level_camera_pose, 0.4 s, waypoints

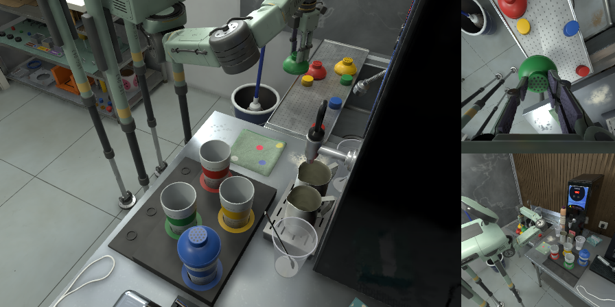R 219 598 1005, 1 100 0, 53 0 -85, 36. Base. Camera 1578, 0 73 68, 100 0 0
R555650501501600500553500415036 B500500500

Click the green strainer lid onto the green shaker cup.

R538642476500600500553500415000
